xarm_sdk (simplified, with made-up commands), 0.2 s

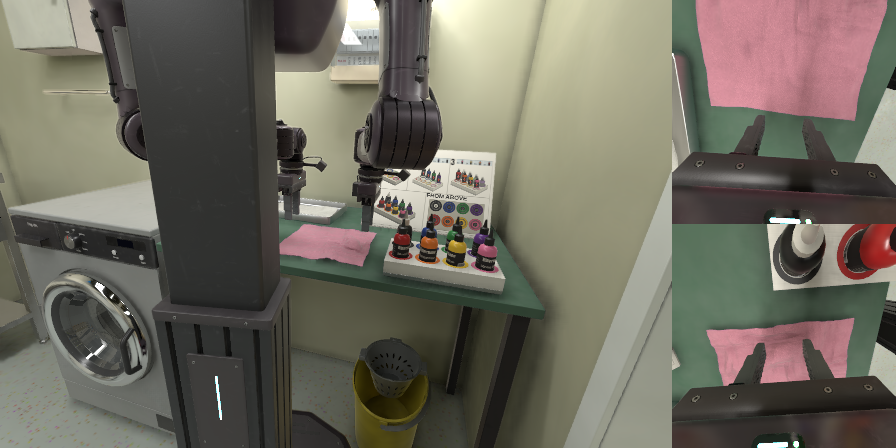R 312 -209 77, 0 0 -100, -98 18 0, 47. L 357 12 82, 0 0 -100, -99 17 0, 48. Base. Camera -487 -185 343, 94 7 -32, 9 -100 4
right.set_servo_cartesian([311.8, -209.2, 77.5, 179.8, 0.0, -100.2])
right.set_gripper_position(360)
left.set_servo_cartesian([357.0, 12.0, 81.9, -179.9, 0.0, -99.6])
left.set_gripper_position(368)
base.move(0.0, 0.0, 0.0)

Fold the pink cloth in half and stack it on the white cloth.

right.set_servo_cartesian([316.1, -209.3, 79.4, 179.5, 0.0, -100.3])
right.set_gripper_position(369)
left.set_servo_cartesian([357.1, 12.5, 82.0, -179.9, 0.0, -99.6])
base.move(0.1, 0.0, 0.0)
